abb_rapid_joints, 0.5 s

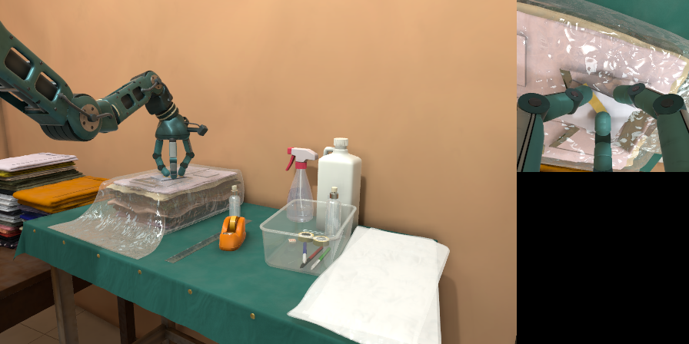R joints -16 47 65 -19 -77 -151, 654 126 135, -1 1 -100, -97 25 1, 27, tips 0 -22 153, 19 11 153, -19 11 153. Torso joints 628. Camera -76 -643 351, 81 54 -21, 55 -83 0
MoveAbsJ [-15.6,46.6,64.9,-18.6,-76.8,-151.5], vmax, fine, tool0;
g_MoveTo 26.7;
Set_thumb [0.0,-21.8,152.6];
Set_index [18.7,10.8,152.7];
Set_middle [-18.6,10.8,152.7];
Set_torso [627.9];

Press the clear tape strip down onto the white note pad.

MoveAbsJ [-15.7,46.4,63.1,-18.8,-75.3,-150.9], vmax, fine, tool0;
Set_thumb [0.0,-21.9,152.7];
Set_index [18.6,10.9,152.8];
Set_middle [-18.7,11.0,152.9];
